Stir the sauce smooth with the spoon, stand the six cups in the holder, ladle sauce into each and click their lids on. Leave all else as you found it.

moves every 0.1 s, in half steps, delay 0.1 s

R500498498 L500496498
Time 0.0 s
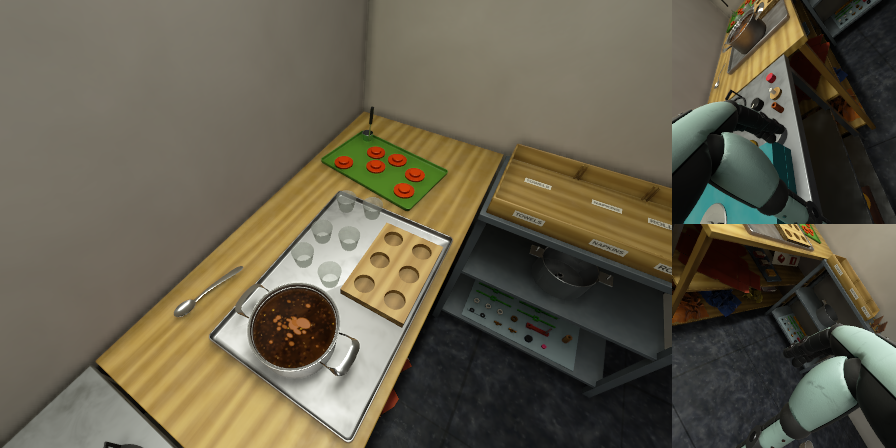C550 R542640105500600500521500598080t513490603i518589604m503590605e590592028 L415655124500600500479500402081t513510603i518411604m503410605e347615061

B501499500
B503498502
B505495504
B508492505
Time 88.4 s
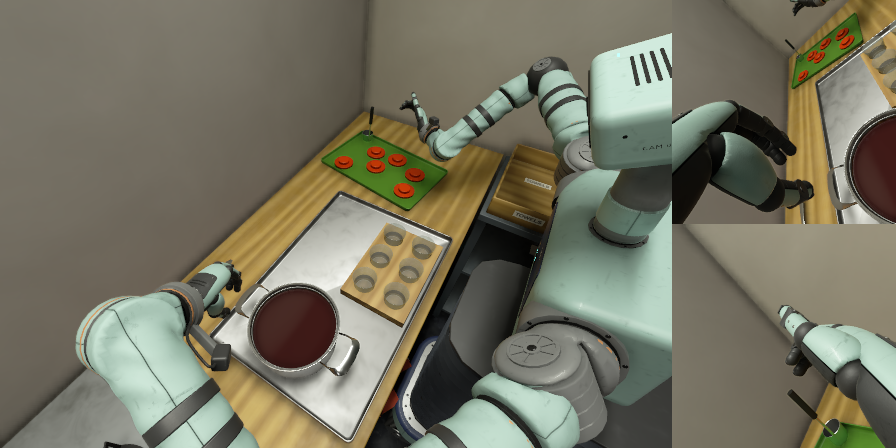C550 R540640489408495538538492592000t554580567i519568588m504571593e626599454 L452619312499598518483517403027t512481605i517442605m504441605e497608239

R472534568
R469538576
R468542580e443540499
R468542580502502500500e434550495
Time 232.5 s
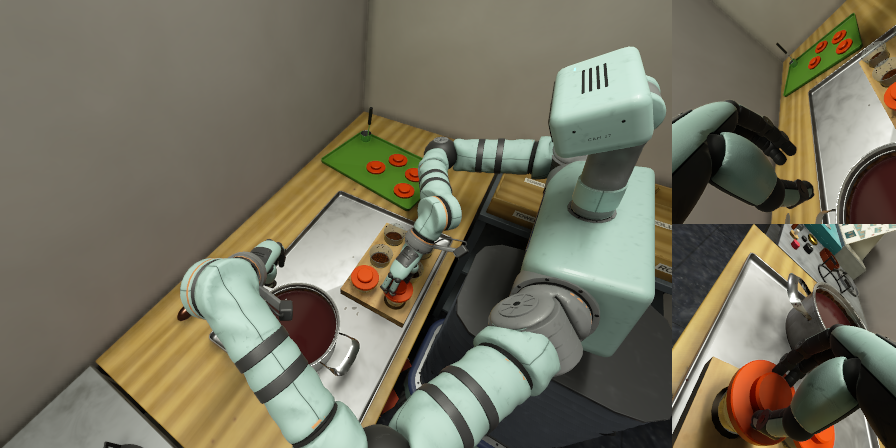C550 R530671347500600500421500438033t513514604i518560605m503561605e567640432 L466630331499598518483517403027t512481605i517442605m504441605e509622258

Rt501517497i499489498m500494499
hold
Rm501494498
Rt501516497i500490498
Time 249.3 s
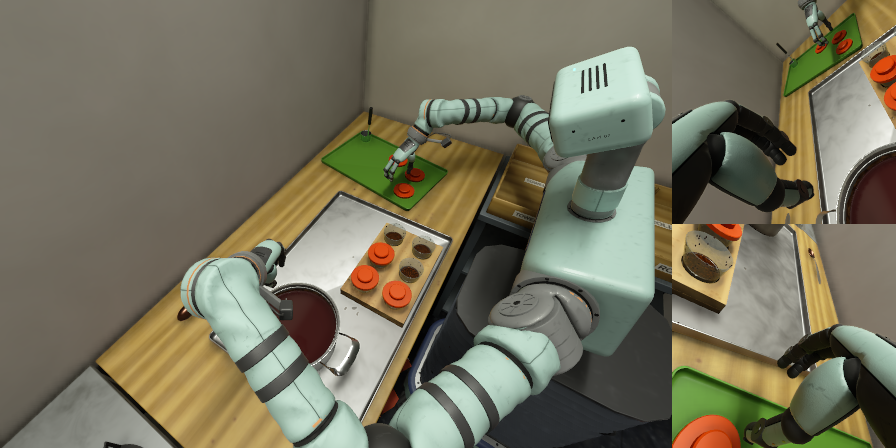C550 R544670452499600499412499453056t513505605i518573605m503574605e637634476 L466630331499598518483517403027t512481605i517442605m504441605e509622258

R518514600500510498500
R516514600502510498500
R516514600502510500500
R516514598502510500500
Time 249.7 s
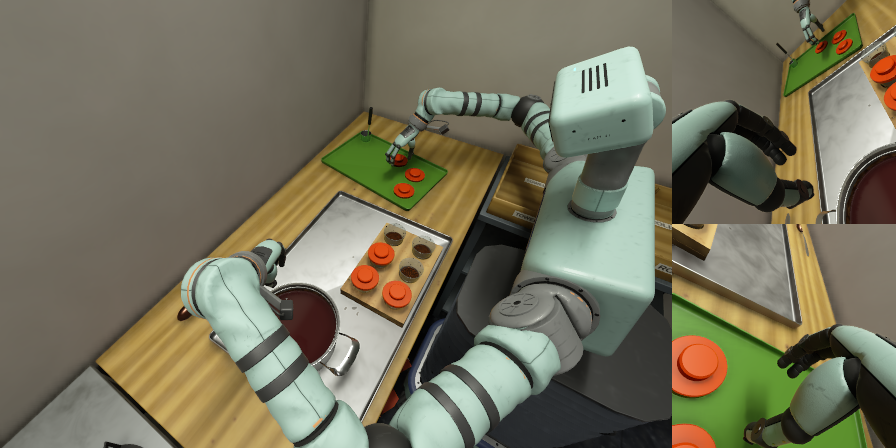C550 R548674474500600499409499459056t513505605i518573605m503574605e640634476 L466630331499598518483517403027t512481605i517442605m504441605e509622258

R515518590502510500500
R512522575502508500500
R508522548
R505520521502502498500
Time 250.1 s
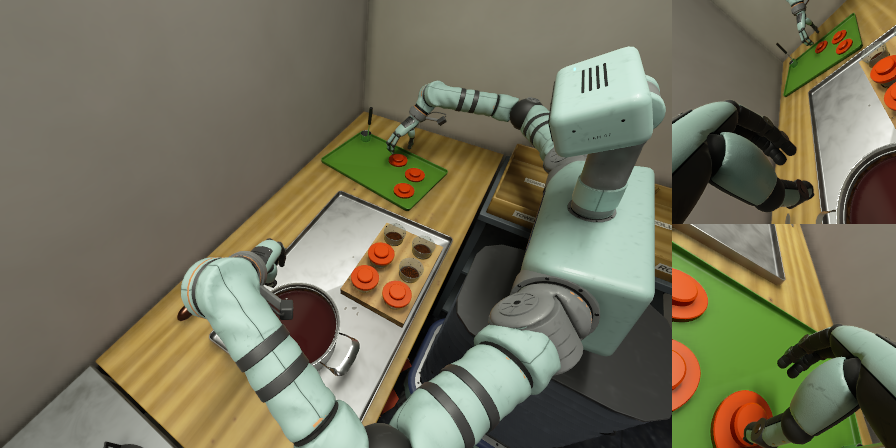C550 R551679494499600499407499464056t513505605i518573605m503574605e639637475 L466630331499598518483517403027t512481605i517442605m504441605e509622258

R501510506
R500500500
hold
hold
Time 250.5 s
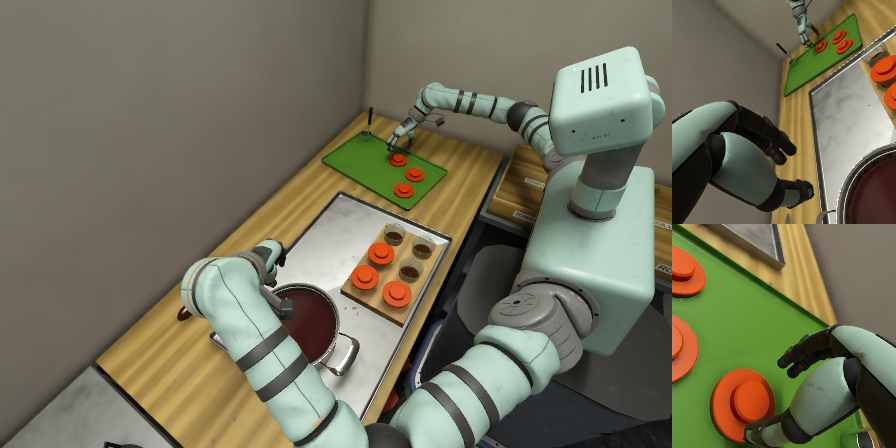C550 R551681495500600500406500465056t513505605i518573605m503574605e638638475 L466630331499598518483517403027t512481605i517442605m504441605e509622258

hold
hold
R501496496
hold
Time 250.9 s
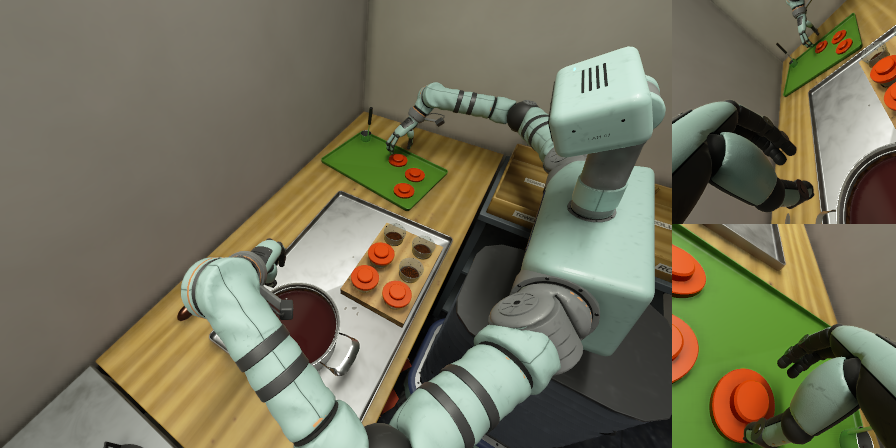C550 R551681495500600500406500465056t513505605i518573605m503574605e638638475 L466630331499598518483517403027t512481605i517442605m504441605e509622258

hold
R500498498
hold
R502498498
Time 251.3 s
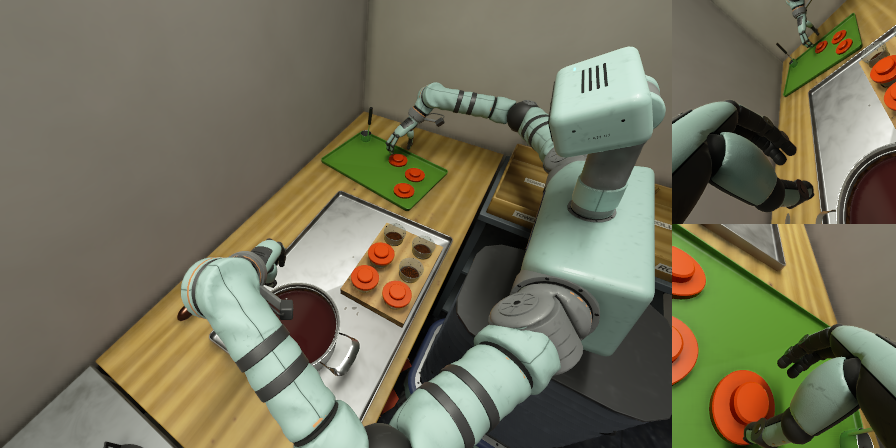C550 R550681494500600500406500465056t513505605i518573605m503574605e638638475 L466630331499598518483517403027t512481605i517442605m504441605e509622258

R502506498
R502516498
R502526500
R502532500t500502500i500497500m500497500
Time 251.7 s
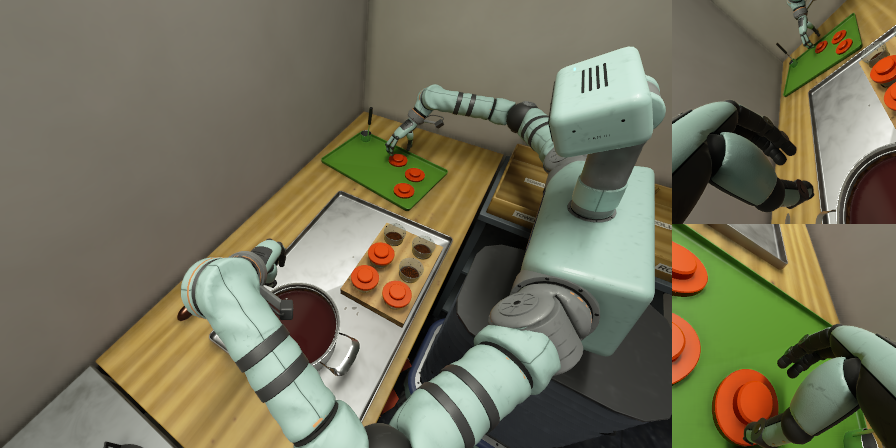C550 R551684494500600500406500465056t513505605i518573605m503574605e638640475 L466630331499598518483517403027t512481605i517442605m504441605e509622258

R502530498t500508500i500491500m500492500
R500520498t500511500i500488500m500488500
R502508498t500511500i500495500m500493500
R502500498t500504500i500495500m500495500
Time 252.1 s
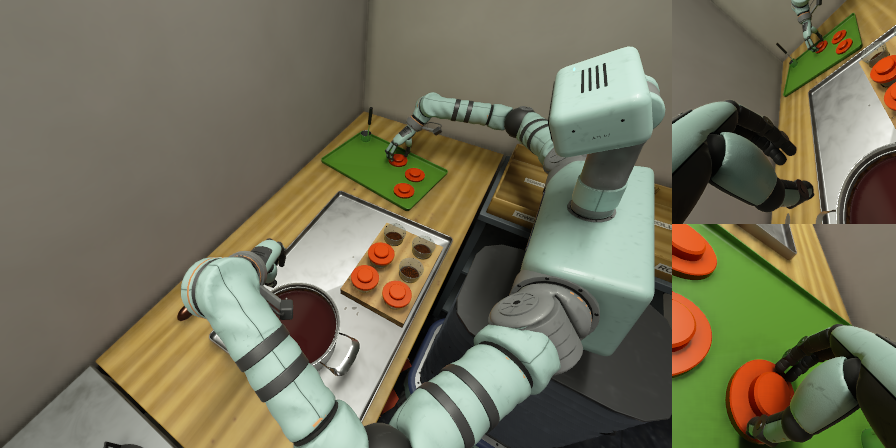C550 R550690494500600500406500465038t513513605i518563605m503564605e638643474 L466630331499598518483517403027t512481605i517442605m504441605e509622258

Ri500498500m500499500
Rt501508498i500493499m500497499
R502498500t501517496i499489497m500495498
R502486500t501519495i499488497
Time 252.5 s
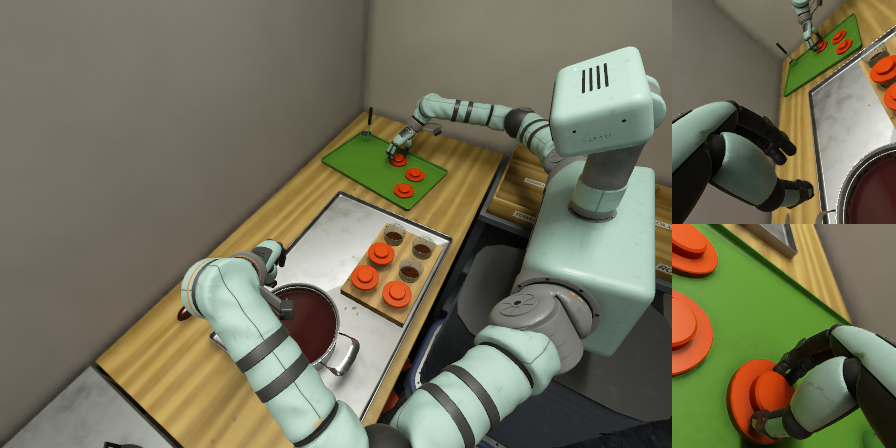C550 R550690494500600500406500465035t513515604i518562605m503563605e637643474 L466630331499598518483517403027t512481605i517442605m504441605e509622258

R500470498t501520495i499486497m501492498
R499446492
R497428479
R495440446498496500500
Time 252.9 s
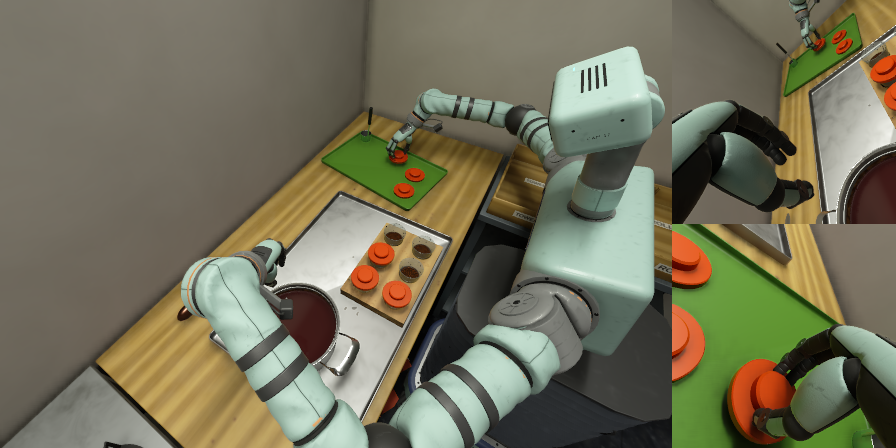C550 R550682493500600500406500465033t513516604i518561605m503562605e638638475 L466630331499598518483517403027t512481605i517442605m504441605e509622258

R490462413498490502500
R486476400500490502500
R487480396500490500500t501518496i500487497m500493499
R487482396498490500500i500488498m500494499
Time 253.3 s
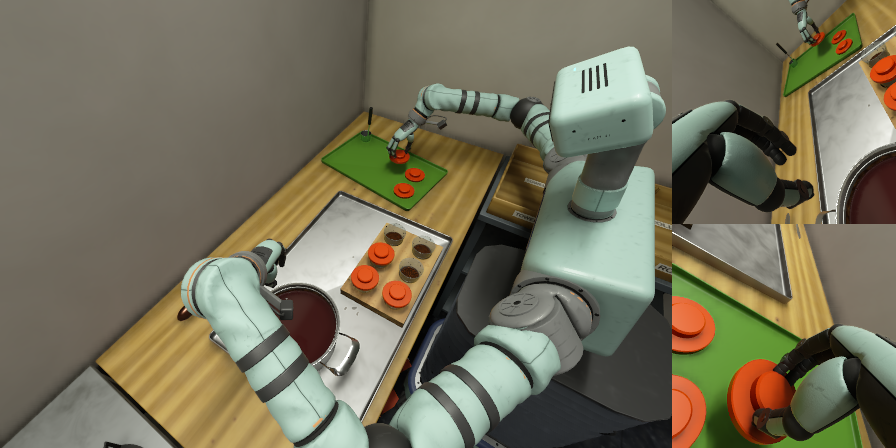C550 R547674475499600501409500460033t513516604i518561605m504562605e640635476 L466630331499598518483517403027t512481605i517442605m504441605e509622258

R487482396498490500500t501517497
R487482396498490500500t501515497i499489498
R489484397498488500500t501514498i499490498m500495499
R493488395498488502500t502512498i499492498m500496499
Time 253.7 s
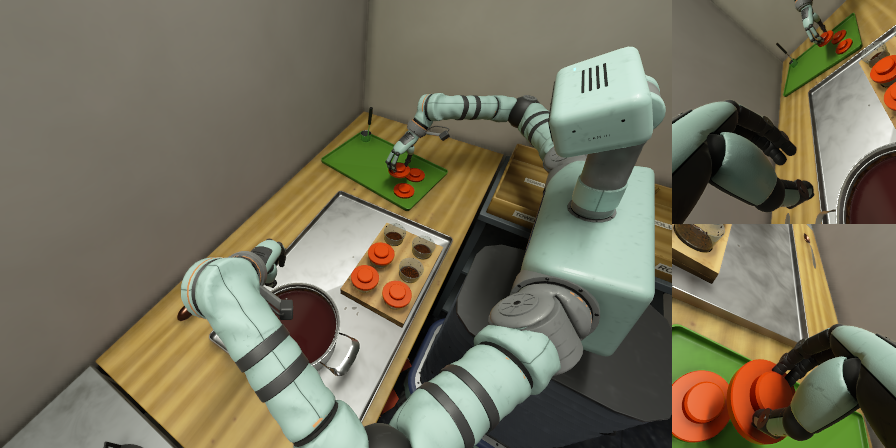C550 R544671452500600500412500453033t512515604i518561606m503562605e634635476 L466630331499598518483517403027t512481605i517442605m504441605e509622258

R497490396498488502500t502511498i499493498
R499492396500486500500t501510498
R499494394500486500500t501511498
R501496395498486500500t501515497i500490498m500495499
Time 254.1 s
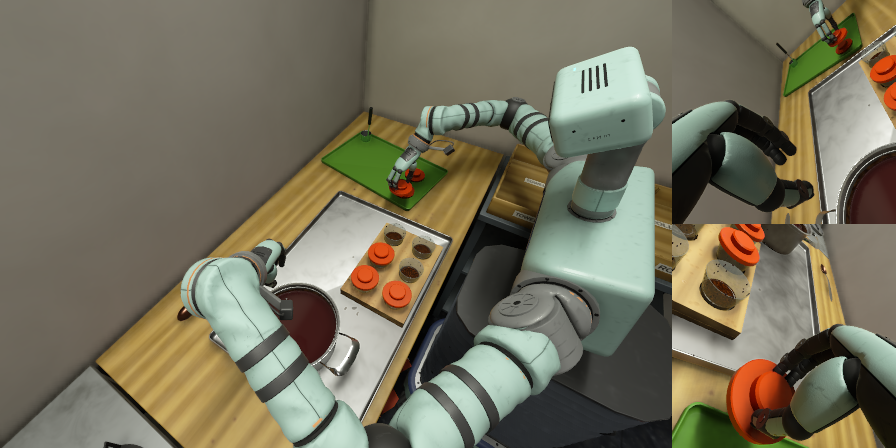C550 R542669426500600501418500443034t513515604i518561605m503561605e624636475 L466630331499598518483517403027t512481605i517442605m504441605e509622258

R501496397498486500500t501519496i500488498m501494499
R501496397498486502500t501520495i500487497m501494498
R501494397498486502500t501521495m501493498
R501494397500486500500t501518496i499488497
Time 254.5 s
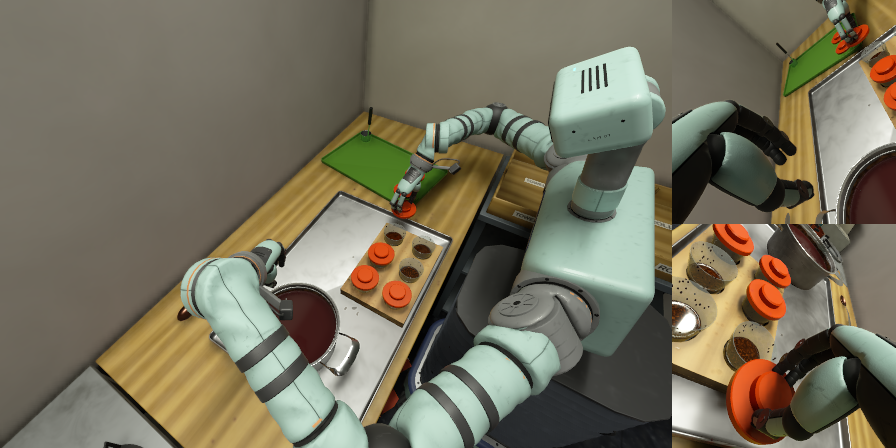C550 R542669406500600500423500436033t513515604i519561605m504561605e609639471 L466630331499598518483517403027t512481605i517442605m504441605e509622258

R503496397500486500500t501516497i499489498m500494499
R503496397498486500500i499490498
R501494399498486502500t501514498i499491498m500495499e422514446
R502496405500488502500t501512498e428512443
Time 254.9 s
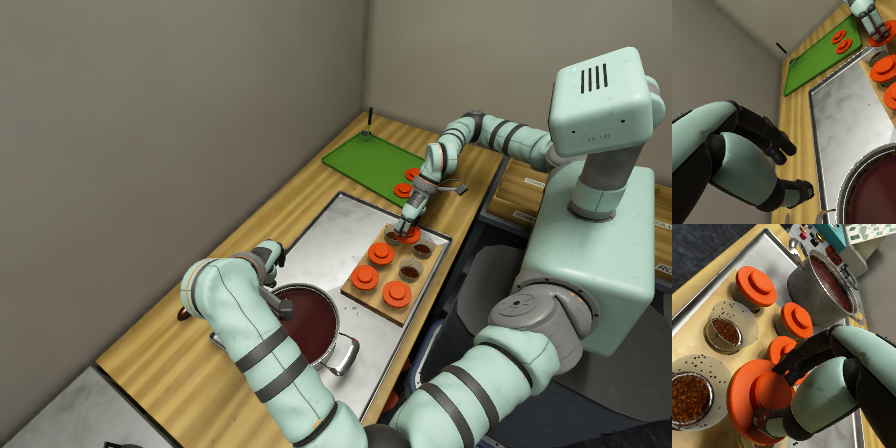C550 R542669383500600500431500428033t513515604i518561606m503561606e591640461 L466630331499598518483517403027t512481605i517442605m504441605e509622258

R502496415498490500500t501511498i499492498m500496498e438508447
R502496440498492500500t501510499i499493499m500496499e458504461
R502496464i499494499e476504476
R505496485500498502500t501513498i500492498
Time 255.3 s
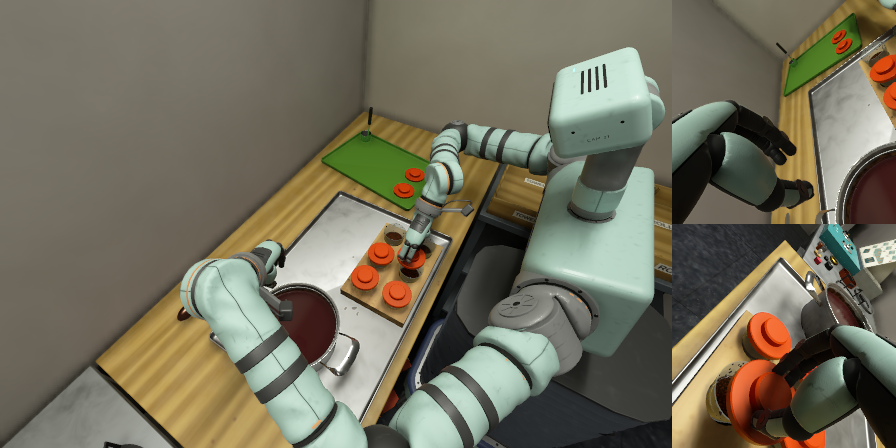C550 R541669367500600500436500423034t513514605i518560605m503561605e580641452 L466630331499598518483517403027t512481605i517442605m504441605e509622258

Rt501514498
Rt501512498i500493498
hold
hold
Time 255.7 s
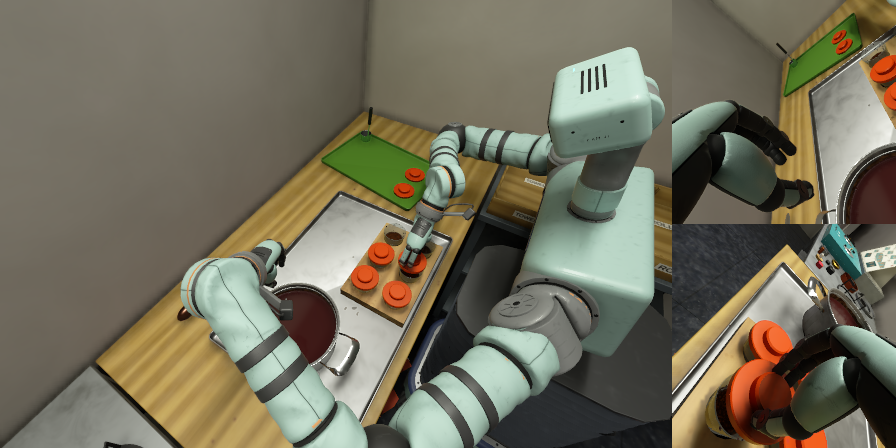C550 R542669366500600500436500423033t513514605i518560605m503561606e580641452 L466630331499598518483517403027t512481605i517442605m504441605e509622258

Rt501513498i499492499
hold
R504498503t501514497
Rt501513498
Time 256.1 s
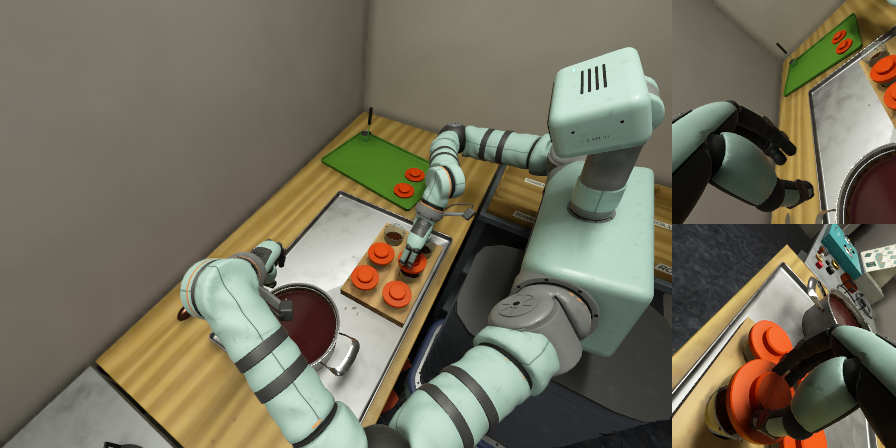C550 R541669366500600500436500423033t513515605i518561606m503561606e580641452 L466630331499598518483517403027t512481605i517442605m504441605e509622258

Rt501511498i499492498
Rt501509499i499493499
Ri500494499
R504502499t501509499m500497499
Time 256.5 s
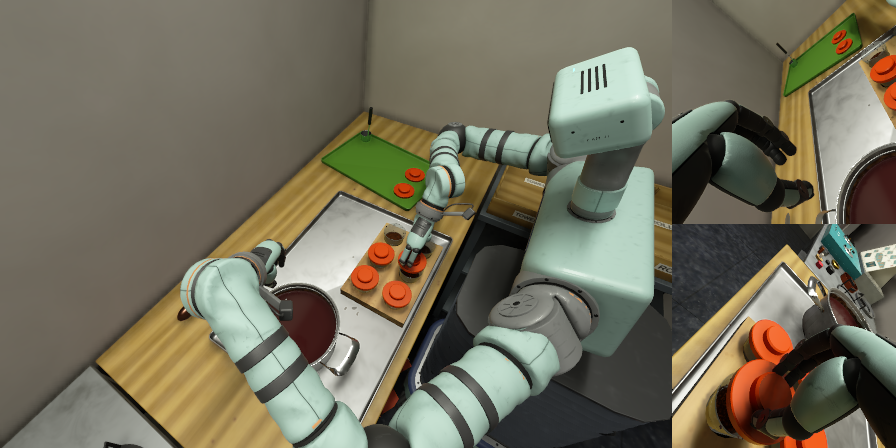C550 R542669366500600500436500423034t513514605i518561606m503561606e580641452 L466630331499598518483517403027t512481605i517442605m504441605e509622258

R505512497
R505520497
R504524499
R504524499m501497499
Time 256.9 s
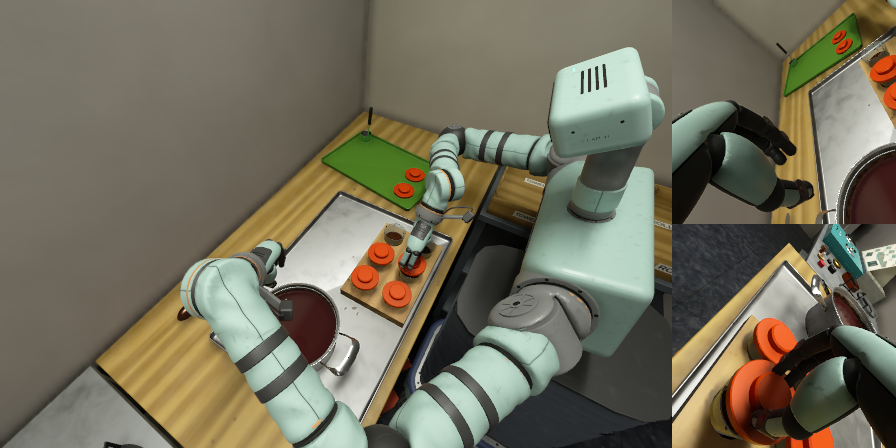C550 R542672365500600500436500423034t513514605i518561606m503561606e581645451 L466630331499598518483517403027t512481605i517442605m504441605e509622258

R504524501
R504522501
R504520501
R502522500t500512498i499492498m500496499
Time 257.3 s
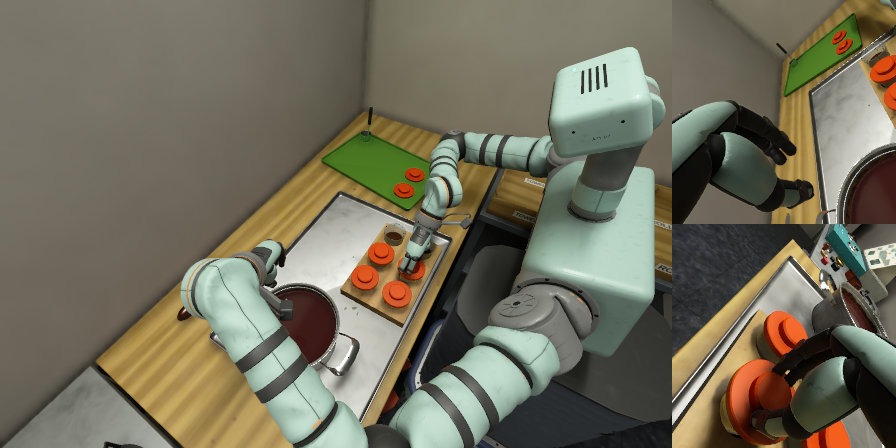C550 R542676365499600500436499423034t513514605i518560605m503561605e582647451 L466630331499598518483517403027t512481605i517442605m504441605e509622258

R502522502t501515497i499491498m500495499
R502518502t502519496i499489497m500494498
R502510502t502522495i500487497m500493498
R501496504t502523495
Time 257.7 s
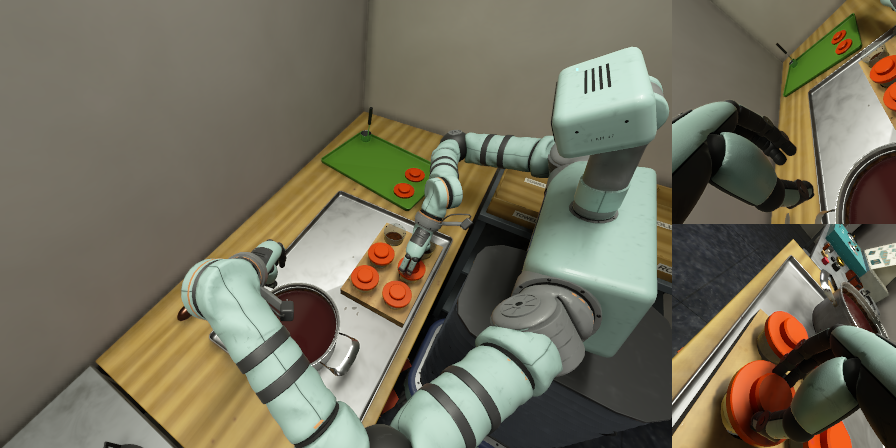C550 R542676365500600500436500423034t512513604i518560605m503560605e582647451 L466630331499598518483517403027t512481605i517442605m504441605e509622258

R504478503
R504466501m501493498
R504468501t502520496
R504478501t501518496i499489497m501494498
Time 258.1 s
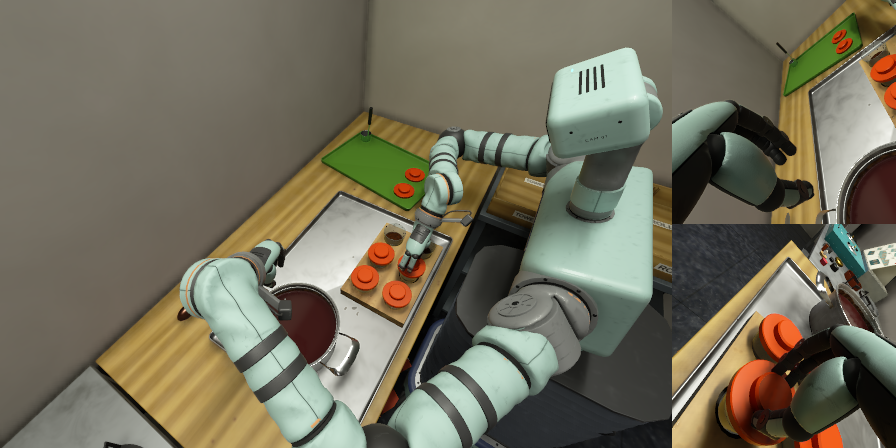C550 R542672365500600500436500423033t513515604i519560605m503560605e580643451 L466630331499598518483517403027t512481605i517442605m504441605e509622258

Rt501516497i499490498m500494499
R502496500t501515498i499491498m500495499
Rt501514498
Rt501513498i499492498
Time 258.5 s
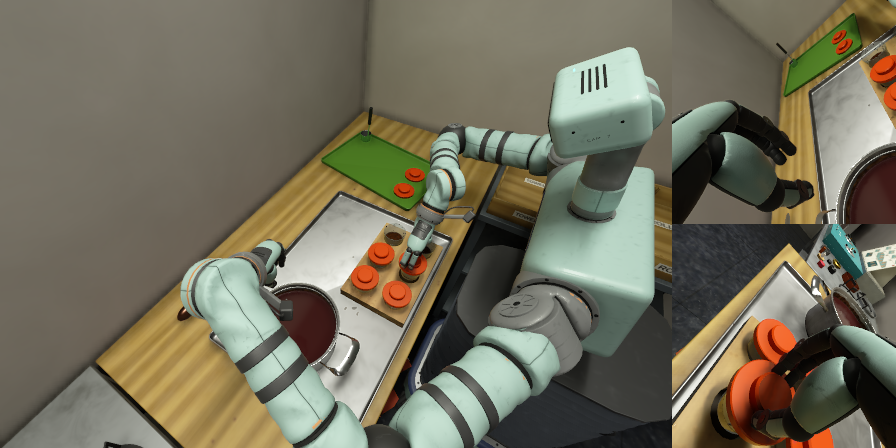C550 R542671365500600500436500423033t512514604i519560605m503560605e580642452 L466630331499598518483517403027t512481605i517442605m504441605e509622258

Rt501512498m501496499
Ri499493499
Rt501511499
Rm500496499
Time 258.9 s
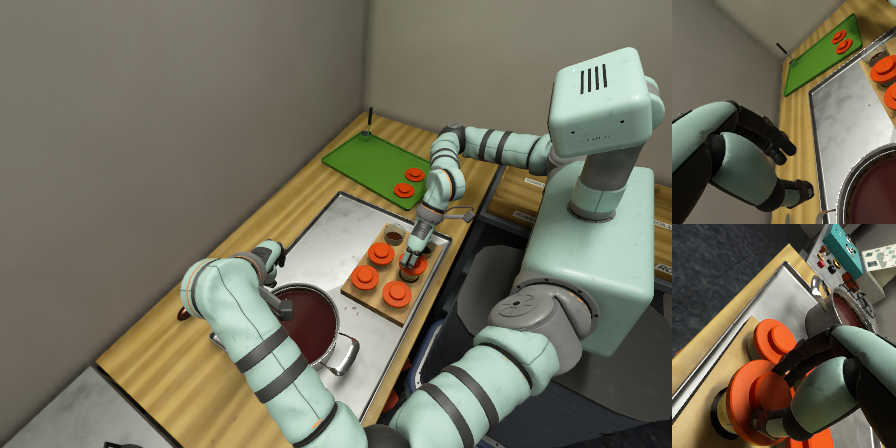C550 R542671365500600500436500423034t513514605i518560605m504561605e580642452 L466630331499598518483517403027t512481605i517442605m504441605e509622258

hold
Rt501510499i499494499
R502504498t501509499m500497499
R502516498t501508499i499495499
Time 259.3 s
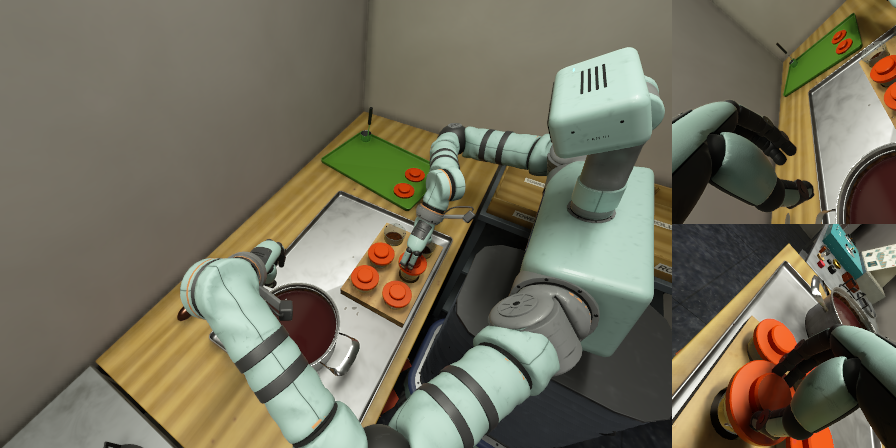C550 R542671365500600500436500423034t513514605i518560606m503561605e580642451 L466630331499598518483517403027t512481605i517442605m504441605e509622258

R504522499e509530495
R504522501t500506499i500496499m500498499
R502512500t500503500i500498500m500499500
R502500500t499500500i500501500m500501500
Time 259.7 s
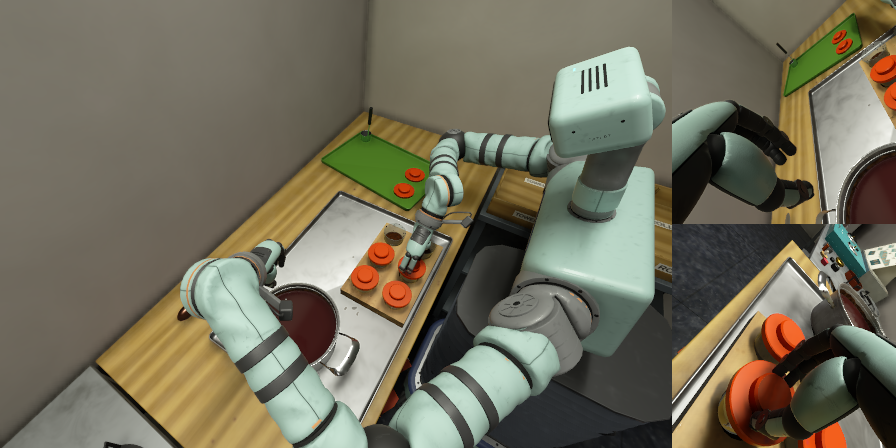C550 R542676365500600500436500423034t513513605i518560606m503561605e582647451 L466630331499598518483517403027t512481605i517442605m504441605e509622258

Rt500499500
Rt500499500i500502500m500502500
Rt500498500i500502500m500503500
Rt500496500i500505500m500505500
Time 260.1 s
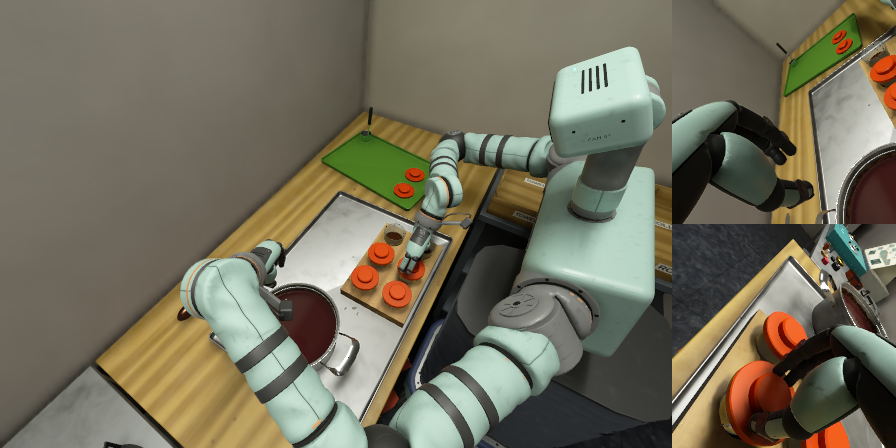C550 R542676365500600500436500423038t513512605i518562606m503563605e582647451 L466630331499598518483517403027t512481605i517442605m504441605e509622258

R502496500t500492500i500511500m500510500
Rm500509500
Rt500496500
hold
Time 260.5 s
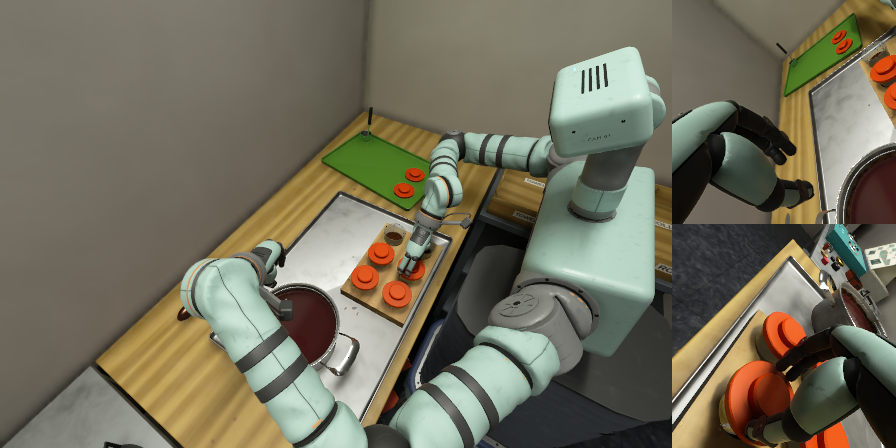C550 R542676365500600500436500423055t512505605i518572606m503572606e582647451 L466630331499598518483517403027t512481605i517442605m504441605e509622258

hold
hold
Rt500501500
R504496501
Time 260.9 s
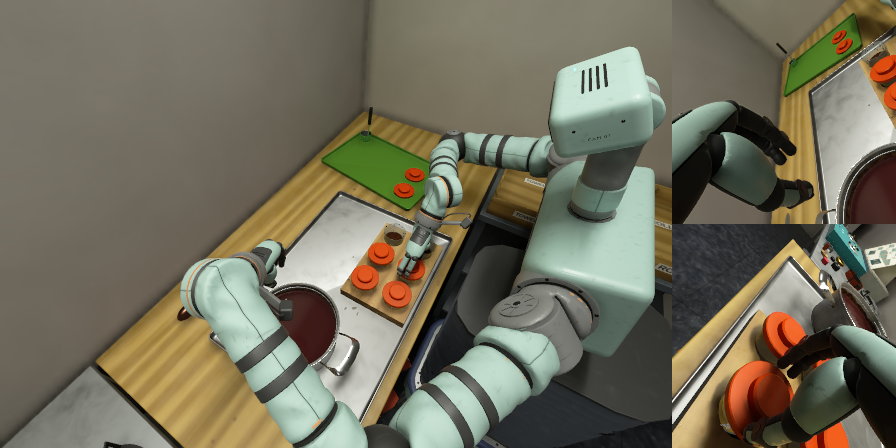C550 R542676365500600500436500423056t512504605i518573606m503573605e582647451 L466630331499598518483517403027t512481605i517442605m504441605e509622258

R504486503
R503472507
R505466529
R509466558500502500500
